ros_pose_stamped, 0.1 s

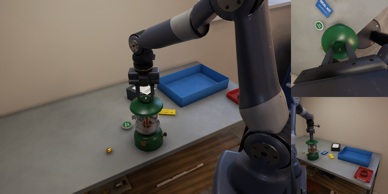R 463 -182 243, 0 0 -100, -97 -24 0, 41. Base. Camera 232 449 710, 28 -77 -57, -95 -31 -6
pose: {position: {x: 0.4625, y: -0.1824, z: 0.2428}, orientation: {x: 0.788, y: -0.616, z: 0.000, w: 0.002}}
gripper: {position: 0.0413}
base: {forward: 0.0000, left: 0.0000, turn_left: 0.000}

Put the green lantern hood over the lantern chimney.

pose: {position: {x: 0.4618, y: -0.1818, z: 0.2423}, orientation: {x: 0.788, y: -0.616, z: 0.001, w: 0.001}}
gripper: {position: 0.0338}
base: {forward: 0.0002, left: 0.0002, turn_left: 0.000}
